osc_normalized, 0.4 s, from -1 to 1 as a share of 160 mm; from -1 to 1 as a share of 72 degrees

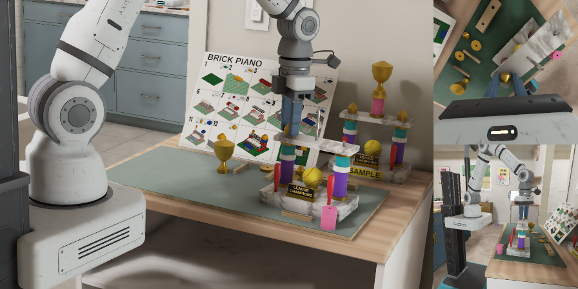R 522 -200 170, 1 0 -100, -58 -81 -1, 29. Base. Camera -814 -917 568, 79 54 -28, 57 -82 5

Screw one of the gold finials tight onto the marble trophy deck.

[0.004, 0.005, -0.003, 0.000, 0.000, -0.569, 0.69, 0.000, 0.000, 0.000]
